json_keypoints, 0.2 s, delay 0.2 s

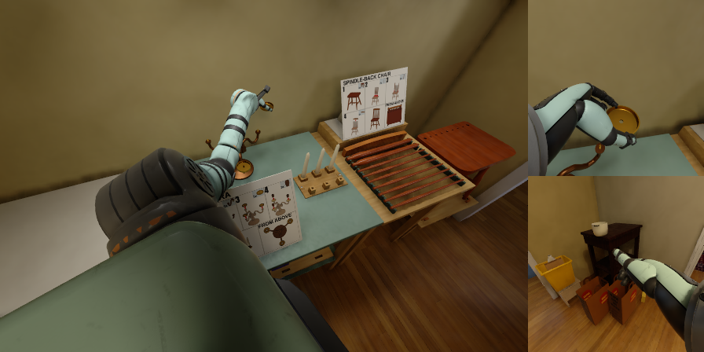R 279 -708 336, 74 6 -67, 8 -100 0, 0, tips 54 81 67, 19 68 88, 4 70 94. L 503 692 311, 76 -7 -65, -10 -100 0, 36, tips 12 -6 105, 13 -71 105, 5 -38 53. Base. Head 54 50. Camera 39 61 785, 37 52 -77, 81 -59 -1
{"right": {"points": [189.7, -715.3, 416.3, 277.9, -697.7, 336.3, 279.6, -717.6, 336.2], "thumb": [54.4, 80.5, 67.3], "index": [19.0, 67.9, 88.1], "middle": [4.2, 70.4, 93.7]}, "left": {"points": [412.5, 700.5, 388.8, 500.7, 663.9, 311.0, 506.1, 719.2, 311.0], "thumb": [12.2, -6.0, 104.7], "index": [13.3, -70.6, 105.4], "middle": [5.3, -37.7, 53.1]}, "base": [0.0, 0.0, 0.000], "head": [0.943, 0.873]}

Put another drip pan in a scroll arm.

{"right": {"points": [189.2, -714.6, 416.9, 277.5, -697.1, 336.9, 279.1, -717.0, 336.9], "thumb": [54.0, 80.8, 67.1], "index": [19.1, 68.0, 88.1], "middle": [4.3, 70.1, 93.8]}, "left": {"points": [354.8, 749.3, 328.0, 444.9, 722.4, 250.7, 447.7, 762.9, 250.5], "thumb": [13.6, -24.1, 103.4], "index": [14.5, -52.5, 103.2]}, "base": [0.0, 0.0, -0.001], "head": [0.942, 0.873]}
